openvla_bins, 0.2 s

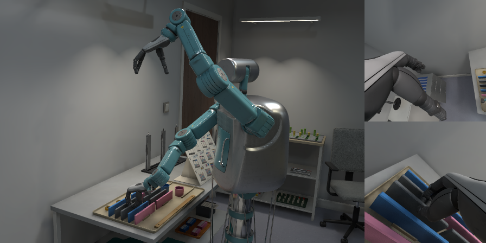R -243 406 1572, -23 94 27, -86 -32 40, 4, tips 16 39 123, 22 58 124, 4 58 124. L -120 -199 1273, -3 98 19, 99 0 15, 96, tips 15 12 123, 21 -106 124, 4 -106 125. Base. Camera 750, 4 -98 -18

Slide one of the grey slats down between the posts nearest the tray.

128 125 127 128 128 128 0 128 128 128 128 128 128 128 128 128 128 128 128 128 128 128 255 128 128 128 128 128 128 128 128 128 128 128 128
